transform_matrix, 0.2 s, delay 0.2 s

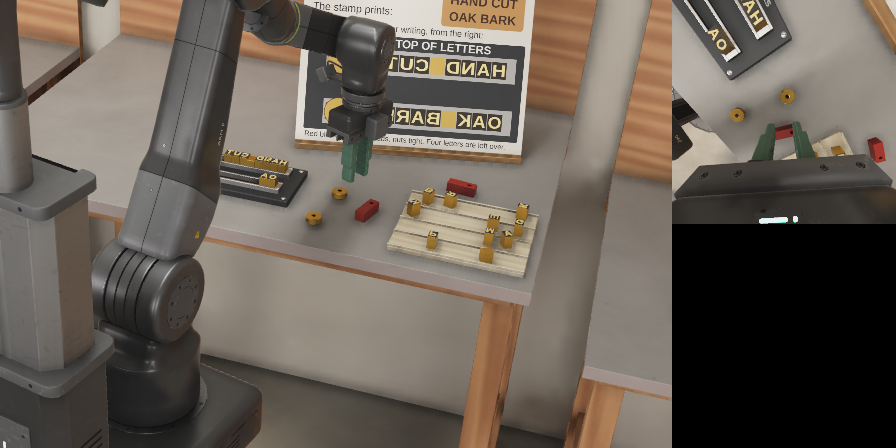R 561 -53 921, 0 1 -100, 97 -23 0, 24. Camera -921 -749 1800, 77 38 -52, 48 -88 7
matrix: 0.227 0.974 -0.001 0.561 0.974 -0.227 0.007 -0.053 0.007 -0.002 -1.000 0.921; gripper: 0.024

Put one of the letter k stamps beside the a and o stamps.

matrix: 0.476 0.880 -0.003 0.587 0.880 -0.476 0.003 -0.138 0.001 -0.005 -1.000 0.914
